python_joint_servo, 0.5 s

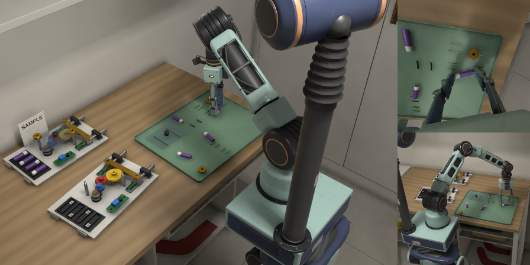R joints 9 56 -36 82 32 55 -73, 507 -309 35, -7 -3 -100, 37 -93 0, 60. Torso joints 366. Base. Camera -357 794 1068, 50 -58 -64, -75 -66 0
arm.servo_j([0.159, 0.980, -0.624, 1.429, 0.552, 0.963, -1.277])
arm.gripper.move(0.060)
torso.move(0.366)
base.move(0.000, 0.000, 0.000)

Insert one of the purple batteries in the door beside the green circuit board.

arm.servo_j([0.158, 0.979, -0.626, 1.431, 0.555, 0.963, -1.280])
arm.gripper.move(0.040)
